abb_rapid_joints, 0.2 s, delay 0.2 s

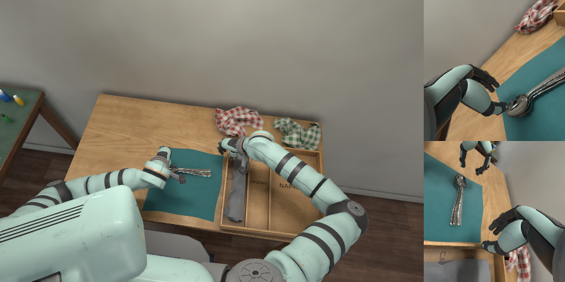R joints 51 60 -61 102 89 -50 5, 471 -166 105, 0 0 -100, 54 84 0, 24, tips 12 21 104, 17 58 106, 3 57 105. L joints 36 21 -58 111 38 -120 116, 423 41 83, 10 2 -99, -98 -14 -10, 32, tips 12 -17 104, 18 -62 106, 3 -62 105. Torso joints 311. Base. Camera 52 -138 985, 47 3 -88, 14 -99 3
T_ROB_R: MoveAbsJ [50.7,59.6,-61.4,102.4,89.0,-50.2,4.7], vmax, fine, tool0;
T_ROB_R: g_MoveTo 23.7;
T_ROB_R: Set_thumb [12.4,21.2,104.3];
T_ROB_R: Set_index [17.3,57.7,105.6];
T_ROB_R: Set_middle [3.0,57.3,105.1];
T_ROB_L: MoveAbsJ [36.5,21.2,-57.8,110.8,38.0,-120.0,116.1], vmax, fine, tool0;
T_ROB_L: g_MoveTo 32.4;
T_ROB_L: Set_thumb [12.2,-17.0,104.1];
T_ROB_L: Set_index [18.0,-62.1,105.5];
T_ROB_L: Set_middle [3.1,-62.0,105.0];
Set_torso [310.6];
Set_base [0.0,0.0,0.0];

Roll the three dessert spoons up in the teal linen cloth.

T_ROB_R: MoveAbsJ [51.5,57.5,-61.7,99.9,92.8,-50.8,-1.9], vmax, fine, tool0;
T_ROB_R: g_MoveTo 30.6;
T_ROB_R: Set_thumb [12.4,16.8,104.3];
T_ROB_R: Set_index [17.3,61.0,105.6];
T_ROB_R: Set_middle [3.0,60.7,105.1];
T_ROB_L: MoveAbsJ [41.7,29.7,-62.0,112.3,39.7,-103.1,104.0], vmax, fine, tool0;
T_ROB_L: g_MoveTo 39.5;
T_ROB_L: Set_thumb [12.7,-13.8,104.1];
T_ROB_L: Set_index [18.0,-64.9,105.5];
T_ROB_L: Set_middle [3.1,-65.0,105.0];
Set_torso [311.5];
